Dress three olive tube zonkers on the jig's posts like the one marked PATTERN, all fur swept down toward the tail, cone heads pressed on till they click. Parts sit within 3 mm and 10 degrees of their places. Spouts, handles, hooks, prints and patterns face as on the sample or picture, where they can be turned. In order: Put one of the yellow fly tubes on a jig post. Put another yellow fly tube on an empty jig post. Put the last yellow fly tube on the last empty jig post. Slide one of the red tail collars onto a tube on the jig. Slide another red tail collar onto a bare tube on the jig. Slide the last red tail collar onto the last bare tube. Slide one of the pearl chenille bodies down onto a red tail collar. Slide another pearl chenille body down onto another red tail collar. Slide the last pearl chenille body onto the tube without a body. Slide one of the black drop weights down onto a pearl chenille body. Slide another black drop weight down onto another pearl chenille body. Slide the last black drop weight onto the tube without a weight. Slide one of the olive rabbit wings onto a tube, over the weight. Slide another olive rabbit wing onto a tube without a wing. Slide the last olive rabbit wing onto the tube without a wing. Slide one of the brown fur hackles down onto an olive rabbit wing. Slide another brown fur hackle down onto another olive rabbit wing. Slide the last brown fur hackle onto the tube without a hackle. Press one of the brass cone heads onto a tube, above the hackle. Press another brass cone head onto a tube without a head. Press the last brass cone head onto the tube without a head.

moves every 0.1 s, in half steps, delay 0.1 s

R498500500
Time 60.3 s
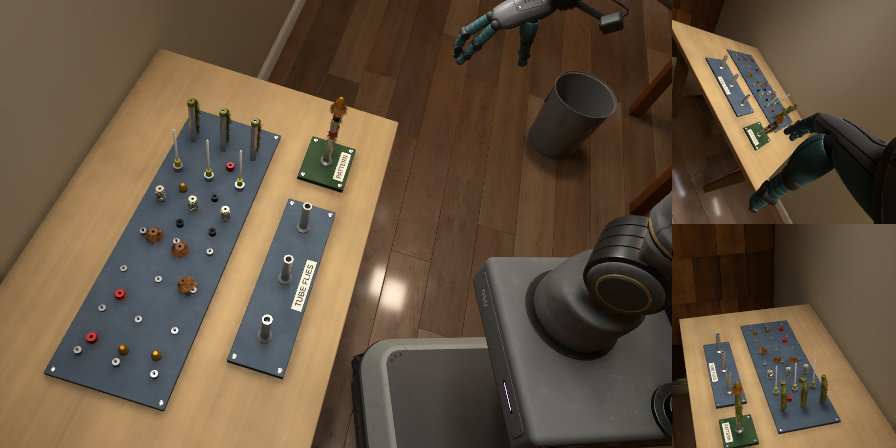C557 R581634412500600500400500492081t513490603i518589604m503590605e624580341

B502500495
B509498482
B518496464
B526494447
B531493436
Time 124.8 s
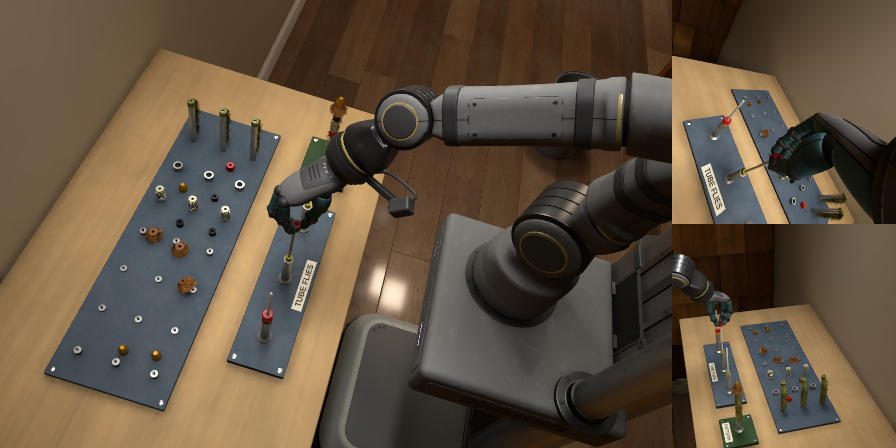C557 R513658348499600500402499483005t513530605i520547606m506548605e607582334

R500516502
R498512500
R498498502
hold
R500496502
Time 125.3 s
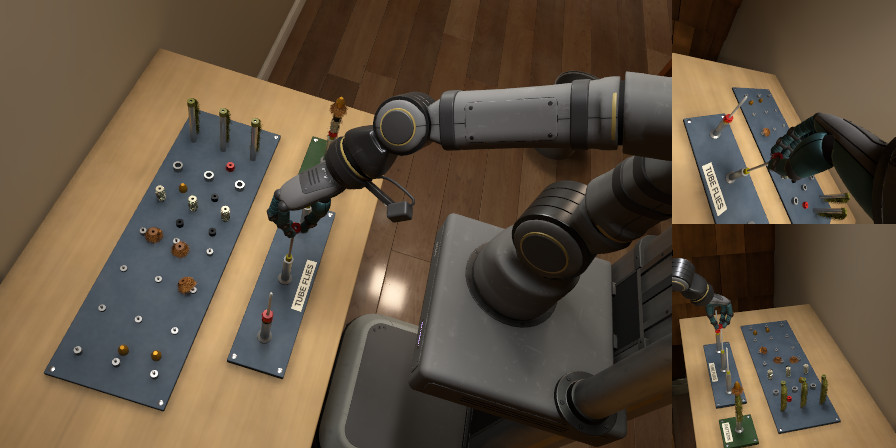C557 R513660348499600501402499483005t513530605i520547606m506548605e607582335

hold
hold
hold
R498490500
R498480500
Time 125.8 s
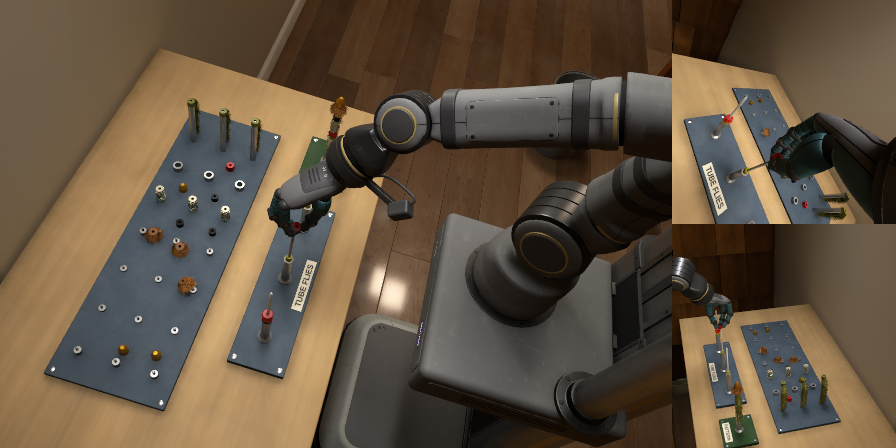C557 R513660348499600500402499483005t513530605i520547606m506548605e607582334

R498474500
R498474500
hold
R498490502
hold
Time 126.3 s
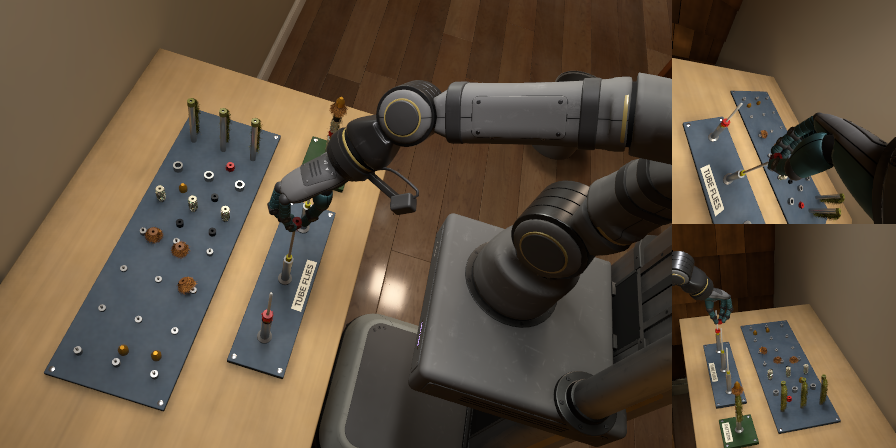C557 R513656348499600501402499483005t513530605i520547606m506548605e608582333

R498498502
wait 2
R498502502
R496506502
R496512502
R494514503
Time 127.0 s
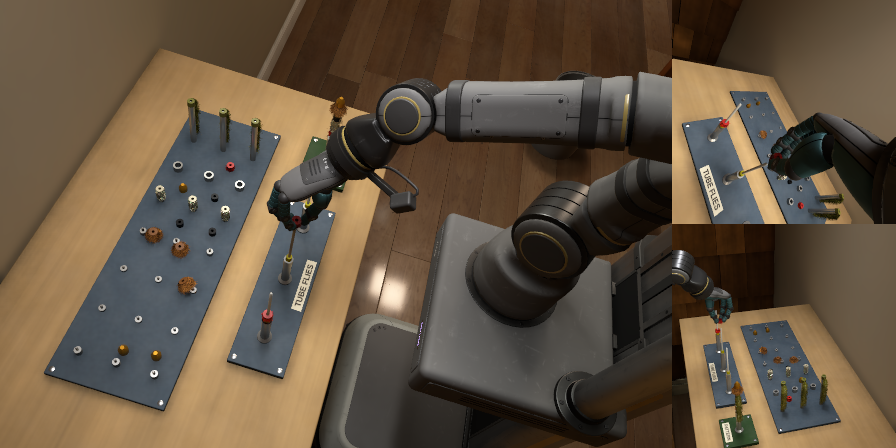C557 R513656348499600500402499483005t513530605i520547606m506548605e608582333

R496516502
R496514502
R498516502
R500516502
R500516502
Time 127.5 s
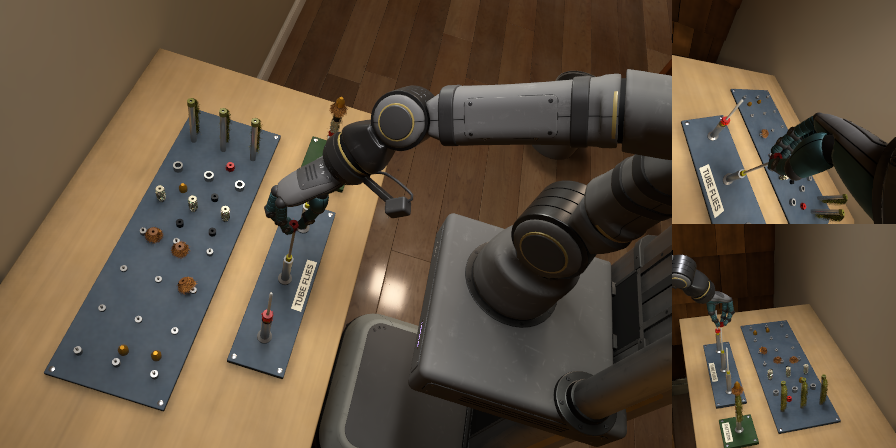C557 R512659348499600500402499482005t513530605i520547606m506548605e607582335

R500514502
R500512502m499497499
R498498502
hold
hold
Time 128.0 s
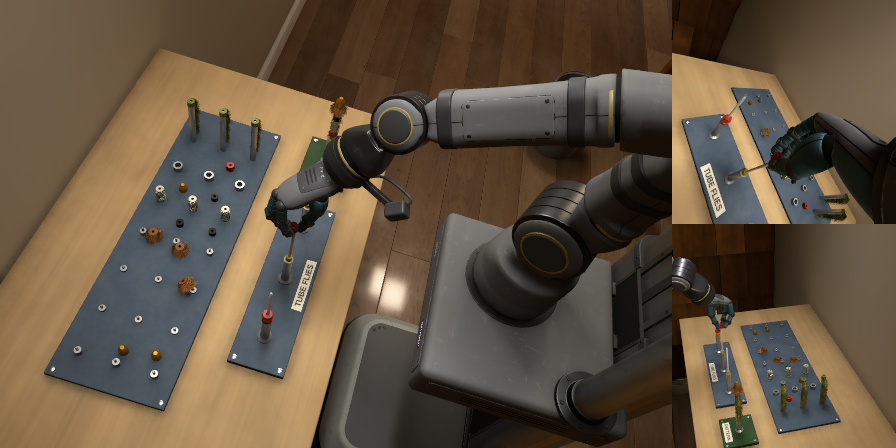C557 R512660348499600500402499483005t513530605i520547606m505548605e606581335

hold
hold
hold
R500490502
R502480502
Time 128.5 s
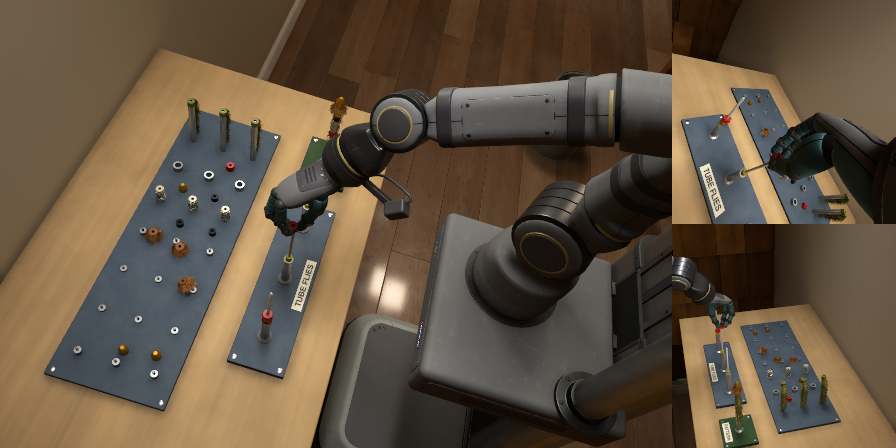C557 R512660348499600500402499483005t513530605i520547606m505548605e606581335

R502472502
R500474502
R500482500
R498490502
hold
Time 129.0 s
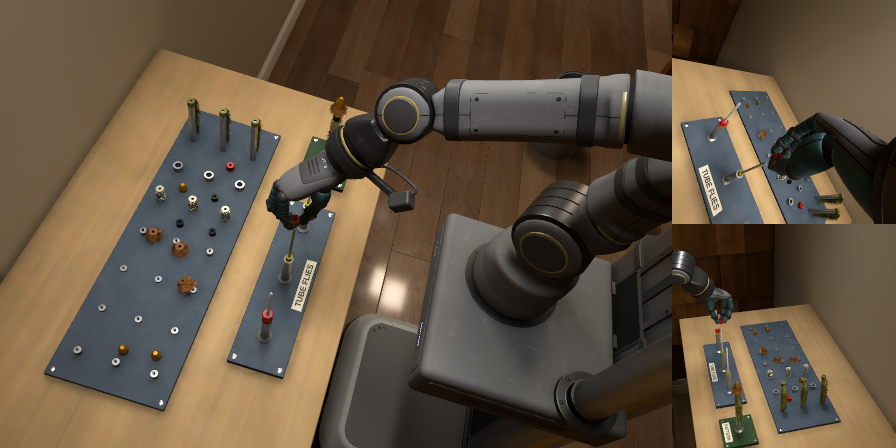C557 R512655348499600500402499483005t513530605i520547606m505548605e608582334

hold
hold
hold
R500504500
R502510500
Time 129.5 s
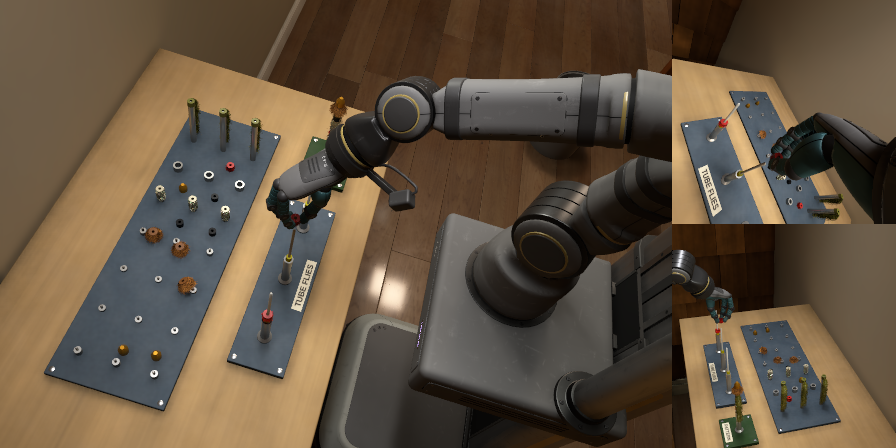C557 R512655349499600500402499483005t513530605i520547606m505548605e608582334

R504514500
R504514500
R502514502t500508497m500498499
R500514502
R500516502
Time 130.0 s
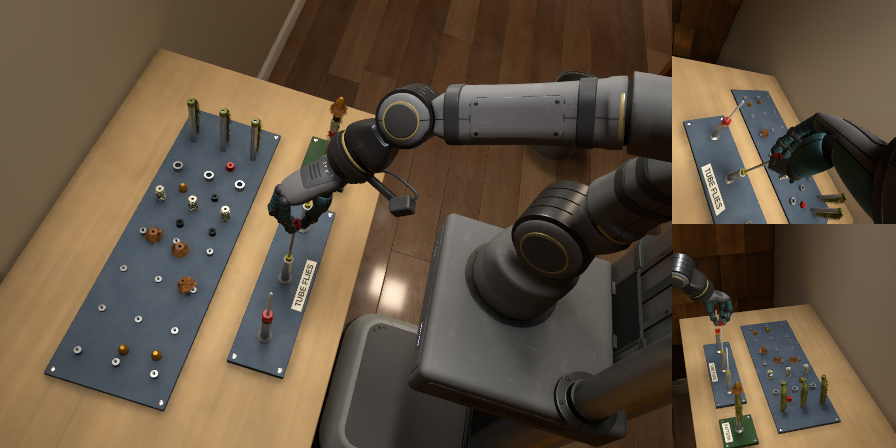C557 R513658348499600501402499482005t513530604i520547606m505548605e608582334

R500516502
R498516502
R498514502
hold
R500506500
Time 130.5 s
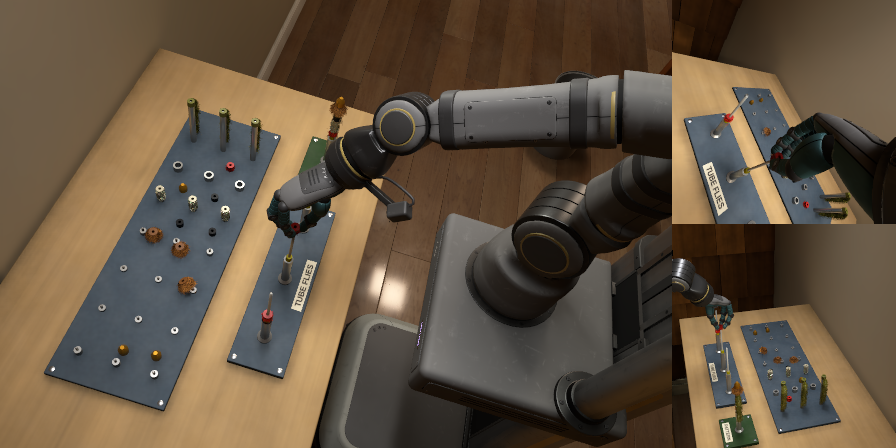C557 R513661348499600500402499483005t512530604i520547606m505549605e607581335

hold
hold
hold
R498504502
R498528502
R498556502
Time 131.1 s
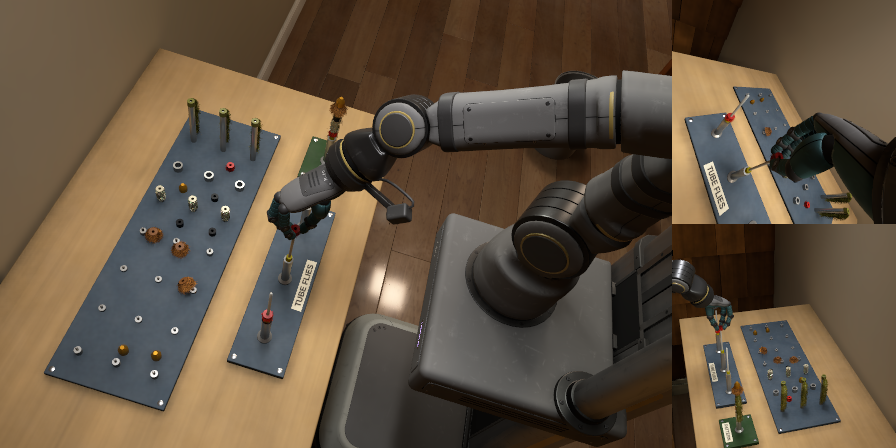C557 R513661348499600500402499483005t512530604i520547606m505549605e607581336

R498574502
R496576502
R498568502
R498558502
R500540502t502507498i499495498m500496499
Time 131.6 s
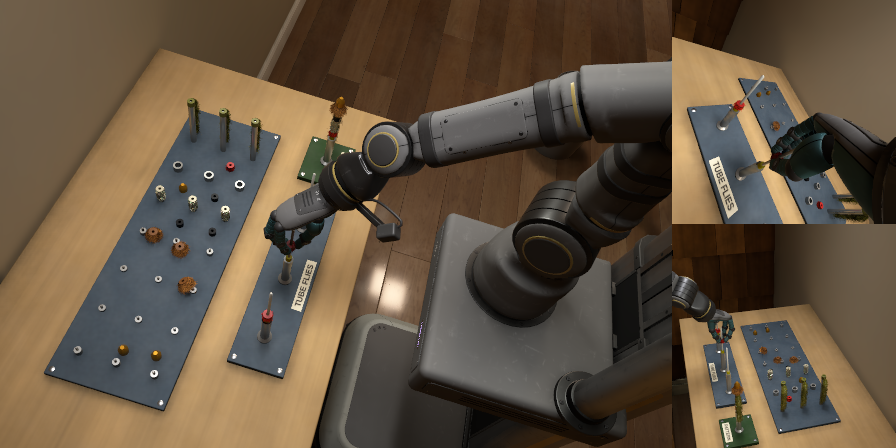C557 R513674348499600500402499482005t512530604i520547606m505549605e600580342

hold
hold
hold
hold
Rt502506499i499496499m500498499
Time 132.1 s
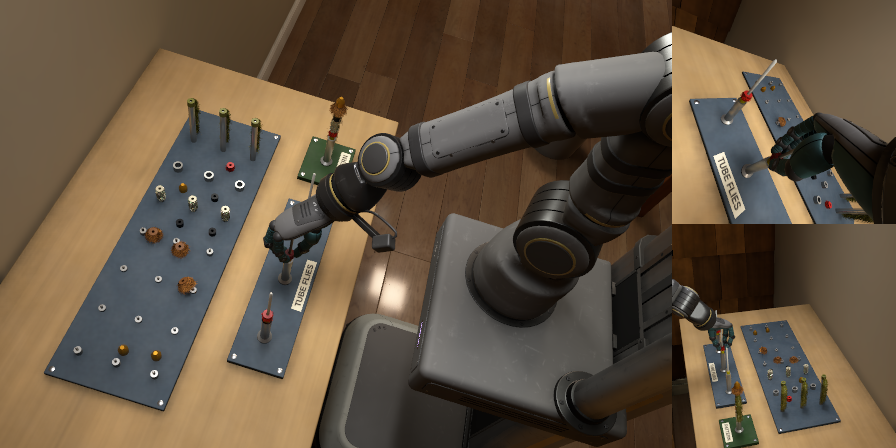C557 R513679348499600501402499483005t512530604i520547605m505548606e596580345

R498502502t501502500i500499500m500499500
Rt500499500i500501500m500501500
Ri500501500m500502500
R500500500t500499500i500502500m500502500
R500496500t500498500i500503500m500503500
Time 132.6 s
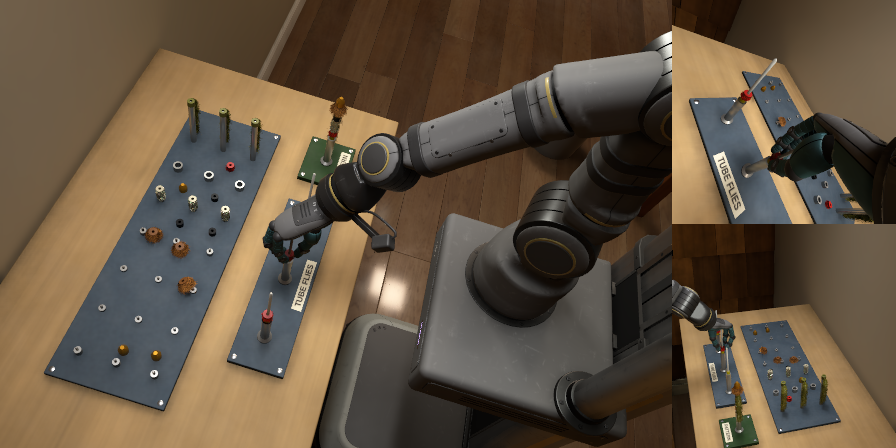C557 R513679348499600500402499483008t513528605i520548606m505550606e596580345

R500476500t500495500i500507500m500506500
R498450500
R498418502
R498400504
R491410523500504498500
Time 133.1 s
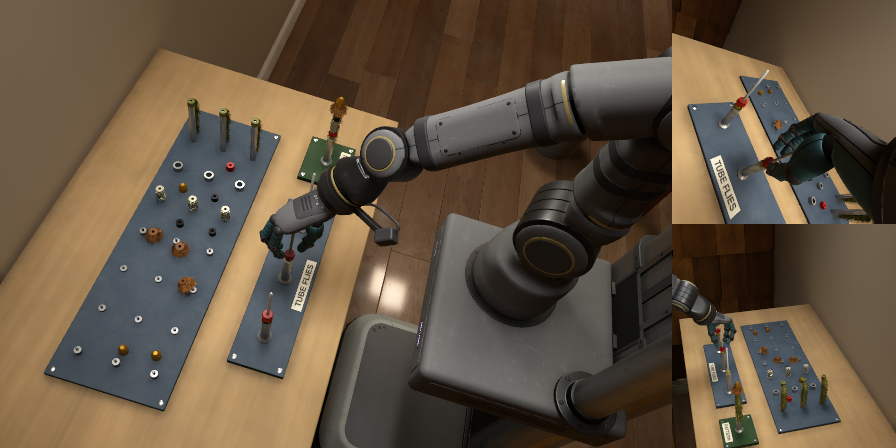C557 R512673348499600500402499482019t512524605i520555606m505556606e600580342

R479436545502510498500i500500499m500500499
R460472577502520498500
R447502603504530498500
R439524620504538500500
R437538624504544500500
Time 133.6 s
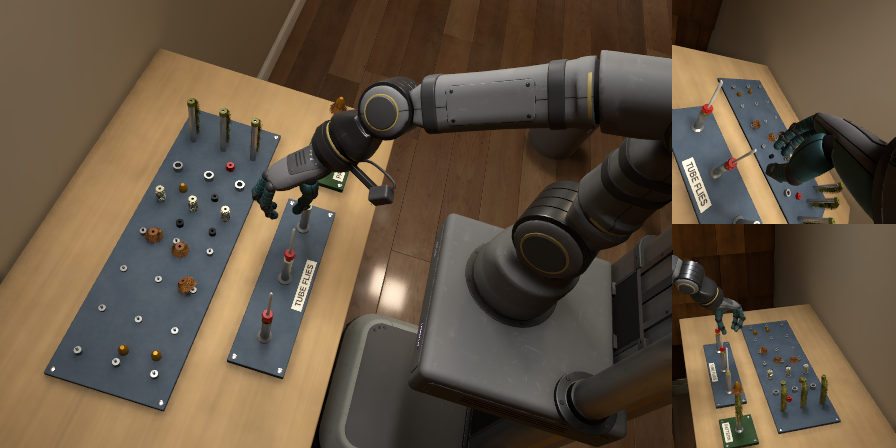C557 R508661358500600501400501491019t512523605i520555605m505556605e601580341

R437548624504548500500
R437554620506548499500
R439562618506548501500
R440572611506546501500
R445584605506544501500
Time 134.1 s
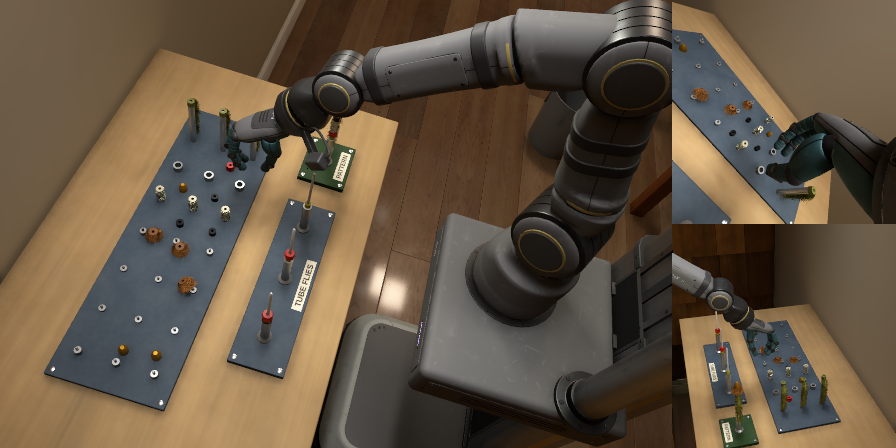C557 R496670382503600503402502522020t512523605i520555605m505556605e585583356

R450594594506540499500
R464590571506532499500
R477580547504524500500
R489552523504514502500
R495528511
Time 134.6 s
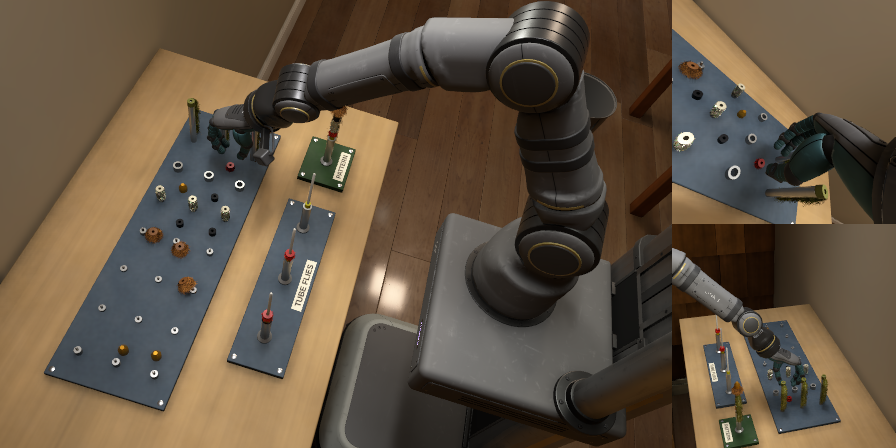C557 R487687399504600505411501546020t512523605i520555605m505556605e566591361

hold
hold
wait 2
R500500500
hold
R500502498
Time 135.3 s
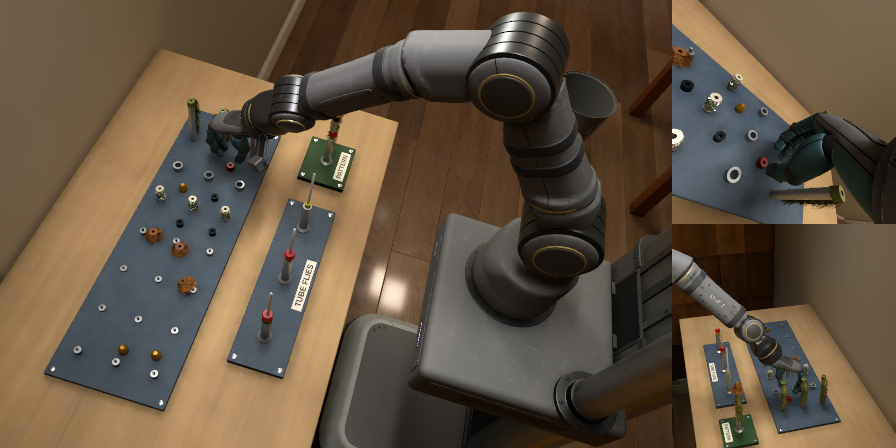C557 R486690400504600506413500549020t512523605i520555605m505556605e562593360

hold
hold
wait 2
R500512500
R502522500498502500500
R502532502
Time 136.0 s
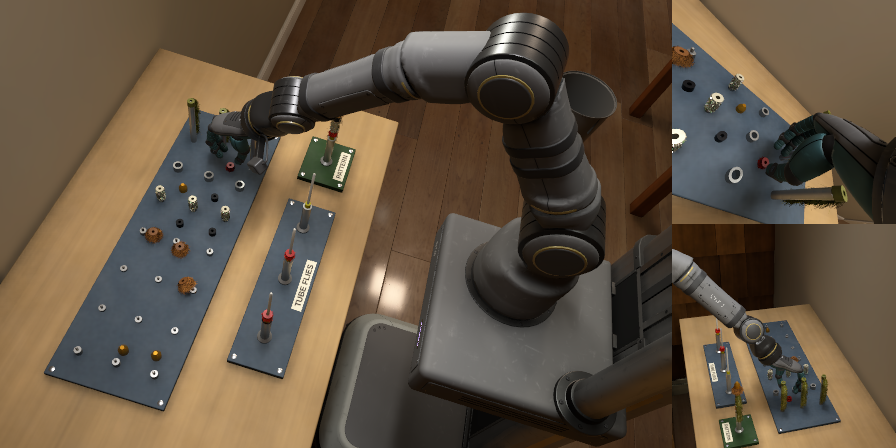C557 R486691400504600506413500549020t512523605i520555605m505556605e562593359

R502532502
R500528502
R500524500
R500516500
hold
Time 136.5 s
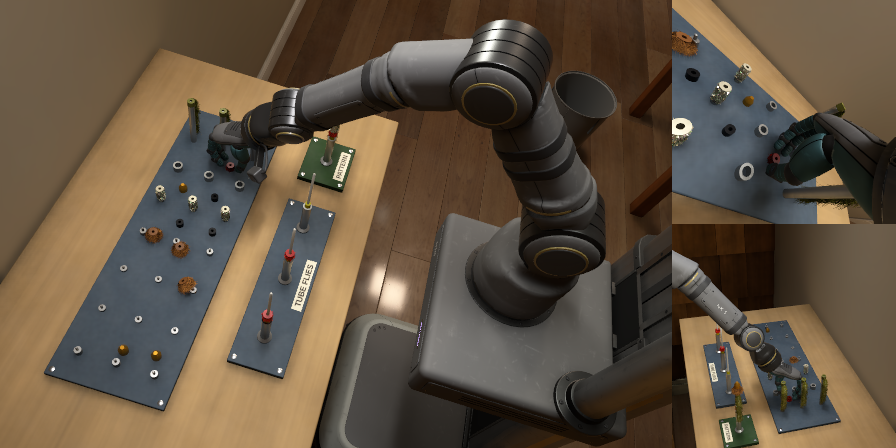C557 R486697400504600505413500550020t512523605i520555605m505556605e559596359

hold
hold
hold
Rt500506500i500496500m500496500
hold
Rt500506500i500496500m500495500
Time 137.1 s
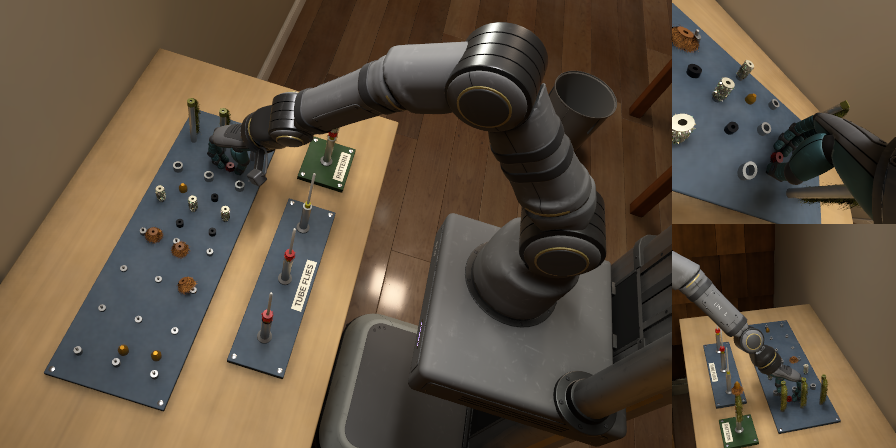C557 R487698400504600505413500550015t512526605i520553605m505554605e558596359

Rt500506500i500496500m500495500
Rt500505500i500496500m500495500
Rt500501499i500496500m501500500
Rt500500499i500495500
Rt500506499i499499500m500497499
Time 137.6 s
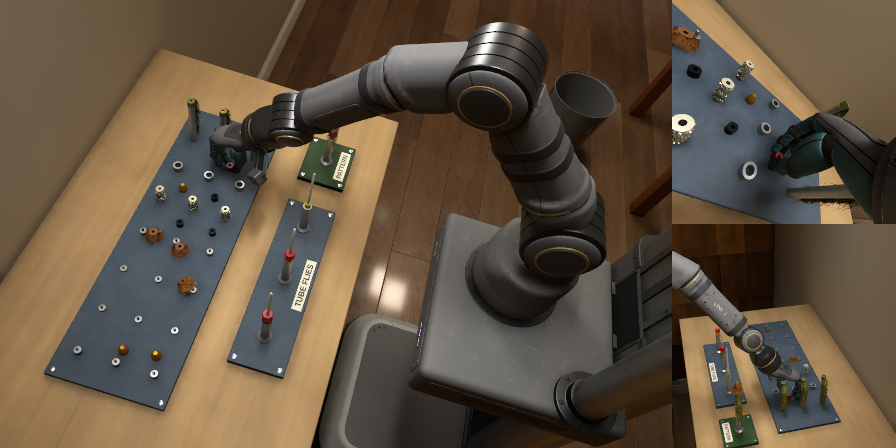C557 R487698400504600505413500550007t513530605i521548605m506551606e558596359

Rt501510497i499499499m499495498
Rt501509498i499500499m499496499
R500488502500498500500t501507498
R502466500500494500500i499497499
R509436493500486500500t500505499
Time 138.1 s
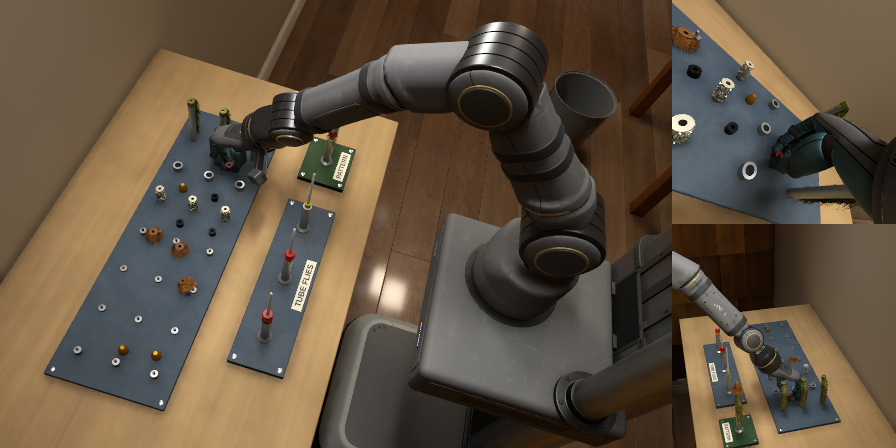C557 R487697400504600506413500549005t513532605i520549605m505550606e558596359

R520406484500476500500
R535388472500466500500
R548380460500460500500
R559386451500454500500t500507497
R566394444500452500500t499508497m500496498
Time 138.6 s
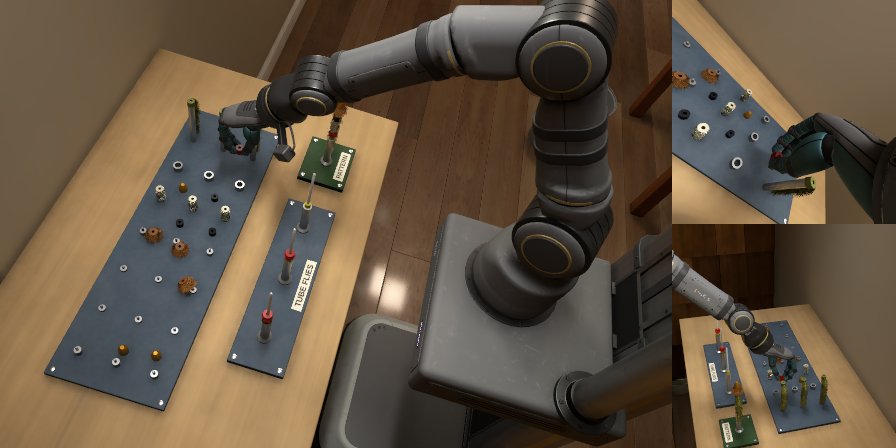C557 R492679395502600506405500533005t513531605i520549605m505550606e574588364

R570406442500452498500
R572420442500454498500
R572434440500456496500i500496499
R575440431498458498500
R578442427498458500500
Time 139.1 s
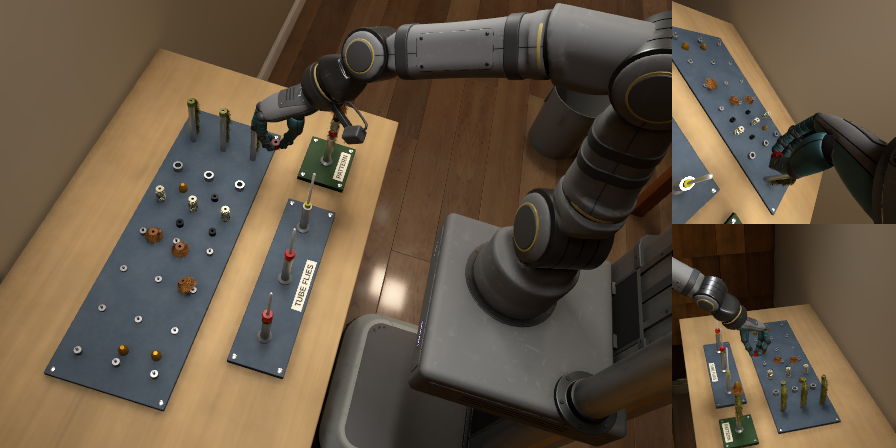C557 R507662384502600508400502503005t513532605i520549605m505550605e592581350

R571454432496466504500
R558474445496474504500
R536492466
R518498484498492500500
R506500495
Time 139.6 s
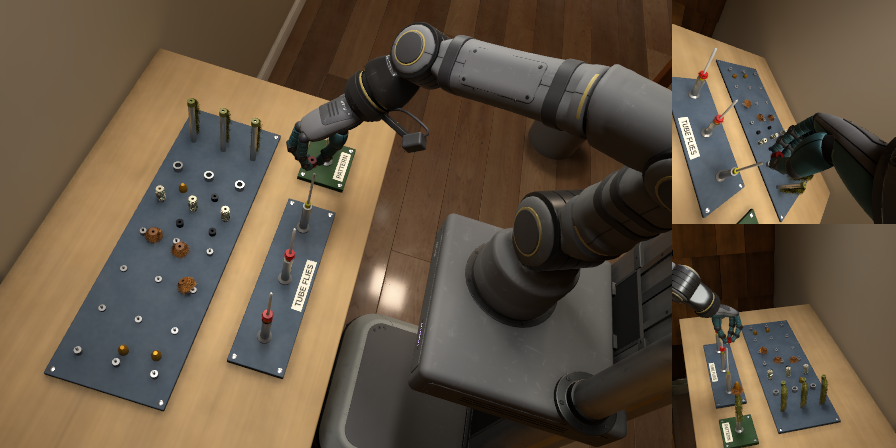C557 R518655373499600507401500483004t513532605i520548605m505550605e597584326

hold
hold
hold
R500504502
R502508500
R504514500
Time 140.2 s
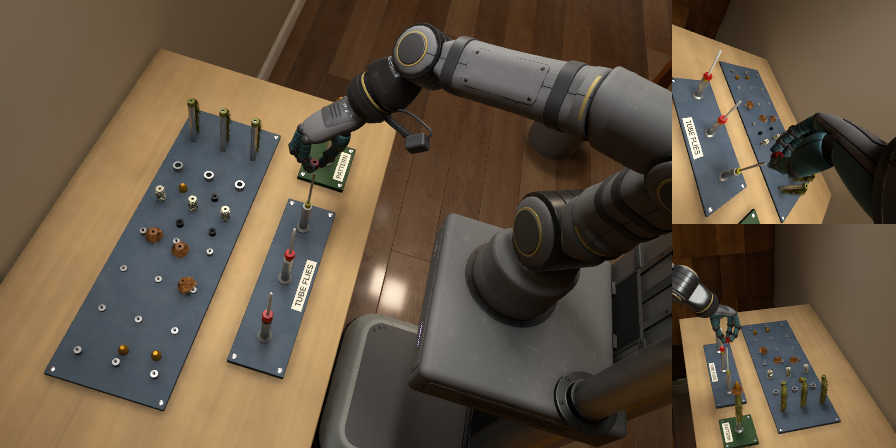C557 R519656372499600507402500482004t513532605i520548605m505550605e597584325

R504516500
R502516502
R500514502
R500514502
R500516500
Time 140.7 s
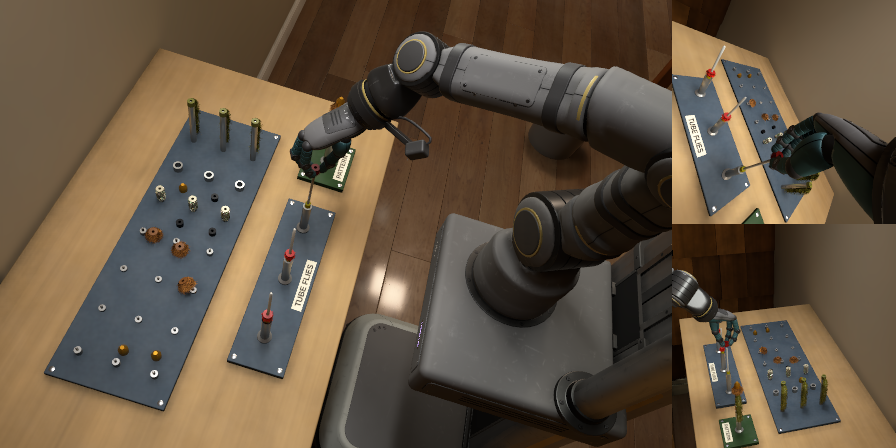C557 R520659372499600506402500482004t513532605i520548605m505550605e597583326

R500516502
R498514502
R498510502
hold
hold
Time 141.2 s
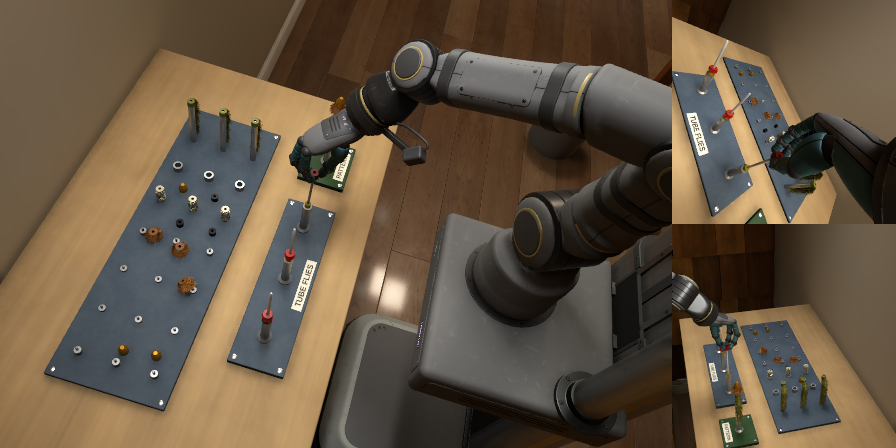C557 R520661372499600506402500482004t513532605i520548605m505550605e597583328

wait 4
R498498502
hold
hold
hold
R498530502
R498558502
R498578502
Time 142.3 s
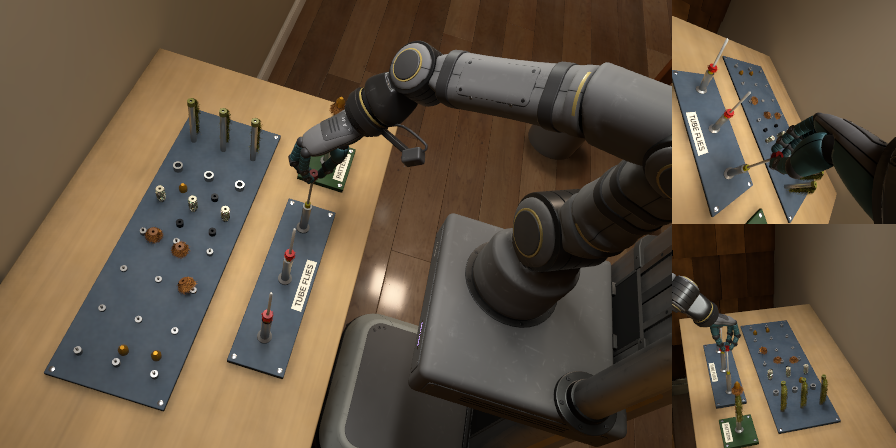C557 R519663372499600507402500482004t513532605i520548605m505550605e597583329

R500578502
R500568502
R500556500
R500538502
hold
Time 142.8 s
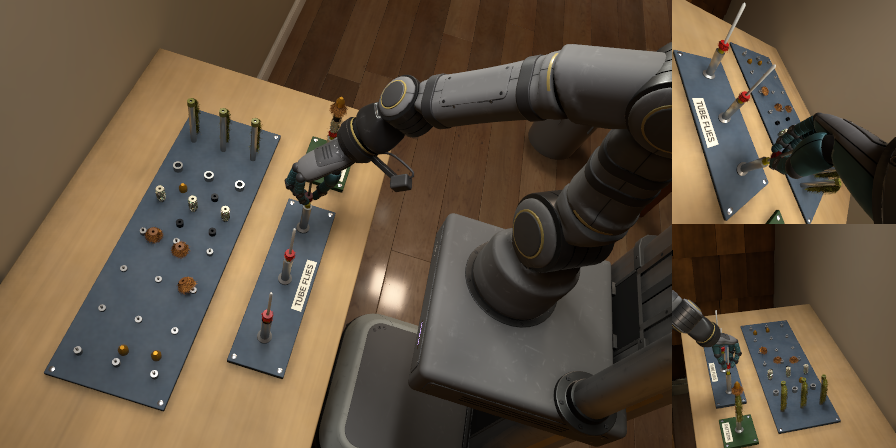C557 R519677373499600506402500482004t513532605i520548605m505550605e595580342

hold
hold
R500500500
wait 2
Rt500503499i499498499m500498499
R498502502t500501500i500499500m500499500
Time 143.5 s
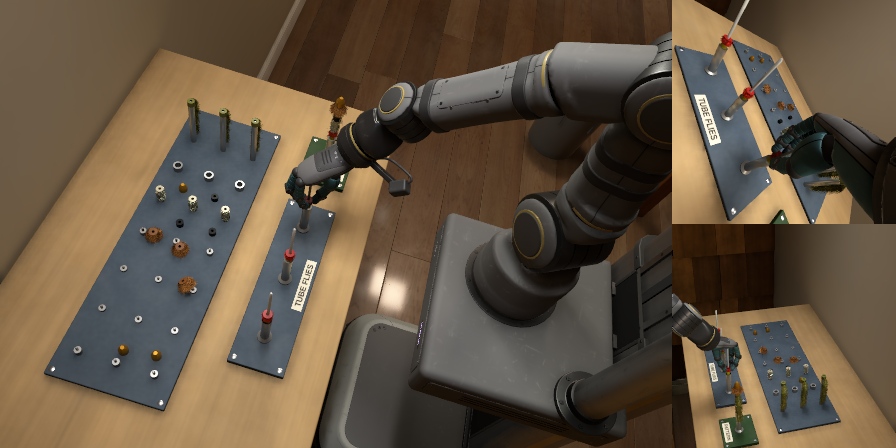C557 R519679373499600507402500482004t513532605i520548605m505550605e594580344

Rt500499500i500501500m500501500
Rt500499500i500502500m500502500
Rt500498500i500503500m500503500
R500496500t500498500i500503500m500503500
R498476500t500493500i500506500m500506500
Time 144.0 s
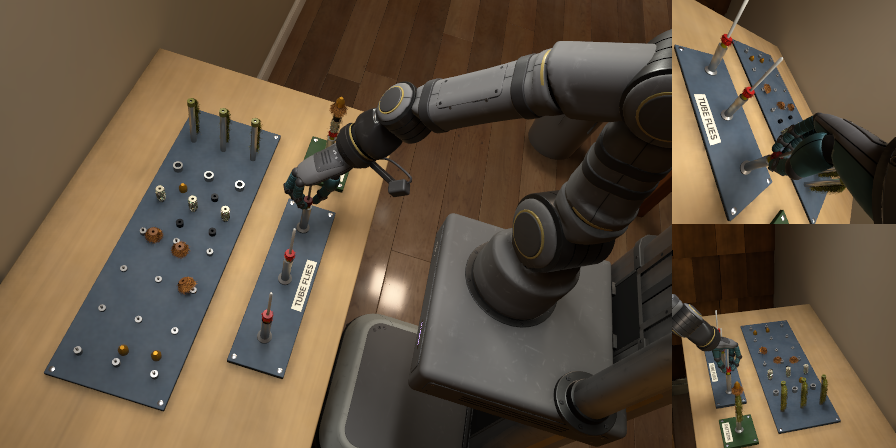C557 R519679373499600506402500482009t512529605i520550605m505552606e594580345

R498448500i500504500m500503500
R498410502e516512408
R500384502e518518393
R498378500e513522404
R492392501
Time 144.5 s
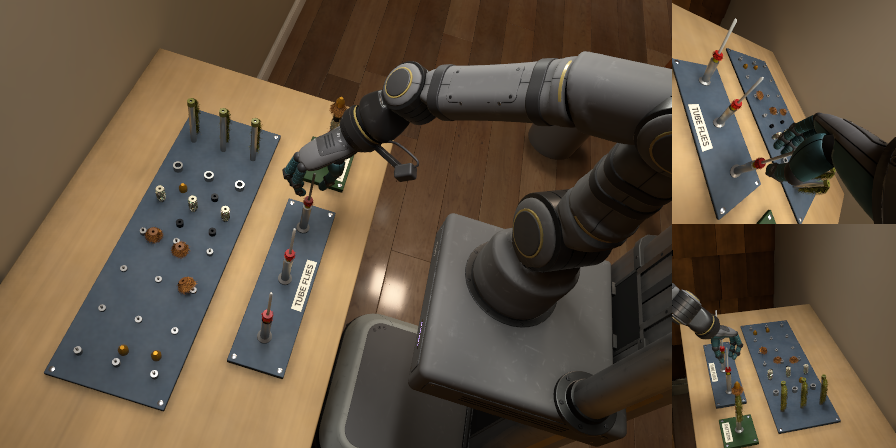C557 R519668373499600507402500482020t512523605i520555605m505556606e596582333

R462436504498500498500
R430486506
R402536509496500498500
R388566509494500499500
R386584507494500501500
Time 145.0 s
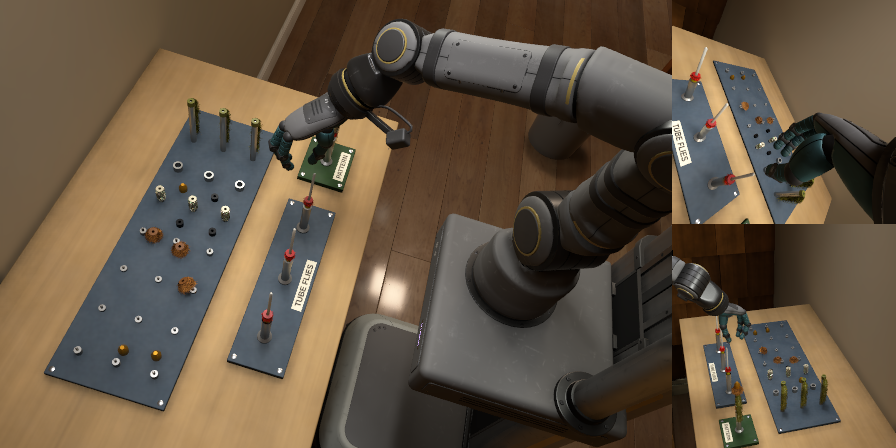C557 R511657373500600506402501482020t512523605i520555605m505556606e594582334

R388596507492500505500
R400612501
R415628499494498503500
R443624498
R468604498
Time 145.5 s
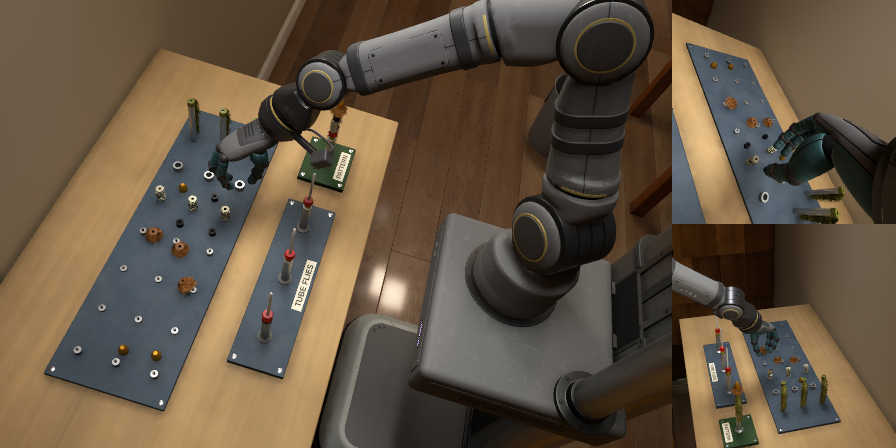C557 R491675375500600501402500482020t512523605i520555605m505556606e582588371

R486568500498500500500
hold
hold
hold
hold
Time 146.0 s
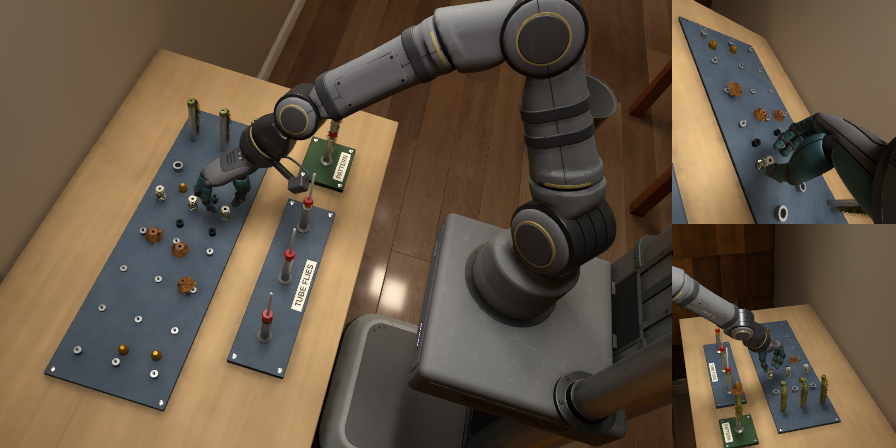C557 R487689374500600500402500482020t512523605i520555605m505556606e574594378

hold
R500500500
R500506500
R500518500
R502530500502500502500
R502534500
R502532500
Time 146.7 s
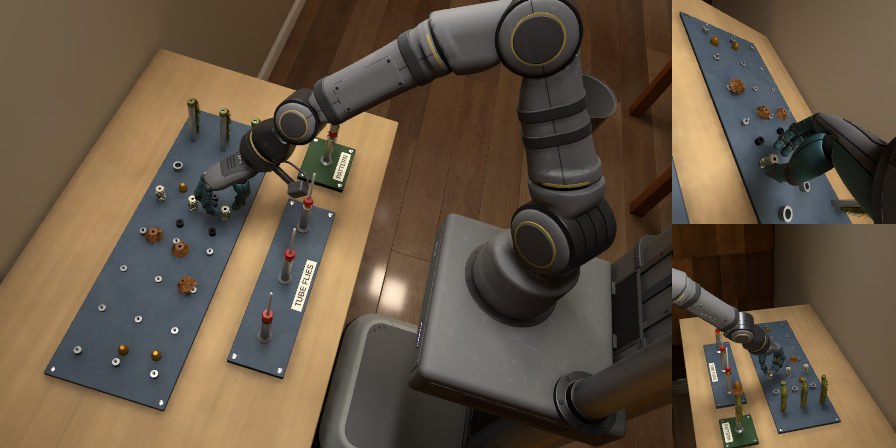C557 R487692374500600500402500482020t512523605i520555605m505556606e573595379

R500526500
R500520500
hold
hold
hold
